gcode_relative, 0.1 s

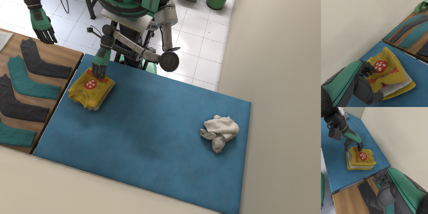R 370 -213 214, 0 0 -100, 71 70 0, 46, tips 15 16 124, 21 77 125, 4 77 125, -13 77 122, -28 79 109. L 385 43 109, 20 1 -98, -98 -6 -20, 61, tips 15 -9 124, 21 -84 125, 4 -85 125, -12 -85 121, -28 -87 109. Base. Camera 773 500 1031, -35 -7 -93, -43 90 9

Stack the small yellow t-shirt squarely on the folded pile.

T1 G91 G1 X0.0 Y0.0 Z0.0 A0.0 B0.0 C0.0 S46.0
T2 G91 G1 X-0.3 Y1.8 Z6.1 A-0.1 B1.2 C-0.2 S61.2
